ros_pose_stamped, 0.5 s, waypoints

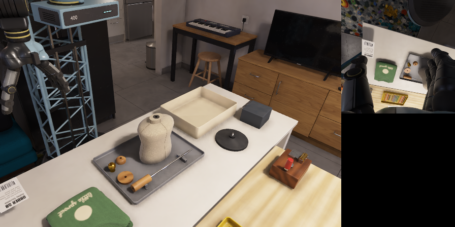R 429 -410 316, 0 0 -100, 0 100 0, 152, tips 0 -92 176, 30 90 178, 0 90 178, -30 90 178. Camera 1141 -762 717, -43 71 -55, 84 54 4
pose: {position: {x: 0.4287, y: -0.4105, z: 0.3163}, orientation: {x: 0.000, y: -1.000, z: 0.001, w: 0.001}}
gripper: {position: 0.1523}
thumb: {thumb_x: 0.0000, thumb_y: -0.0924, thumb_z: 0.1760}
index: {index_x: 0.0303, index_y: 0.0902, index_z: 0.1782}
middle: {middle_x: 0.0000, middle_y: 0.0902, middle_z: 0.1782}
ring: {ring_x: -0.0303, ring_y: 0.0902, ring_z: 0.1782}

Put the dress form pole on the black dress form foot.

pose: {position: {x: 0.4675, y: -0.3963, z: 0.2925}, orientation: {x: -0.061, y: -0.998, z: 0.001, w: -0.001}}
gripper: {position: 0.1316}
thumb: {thumb_x: 0.0000, thumb_y: -0.0775, thumb_z: 0.1755}
index: {index_x: 0.0303, index_y: 0.0748, index_z: 0.1776}
middle: {middle_x: 0.0000, middle_y: 0.0748, middle_z: 0.1776}
ring: {ring_x: -0.0303, ring_y: 0.0748, ring_z: 0.1776}
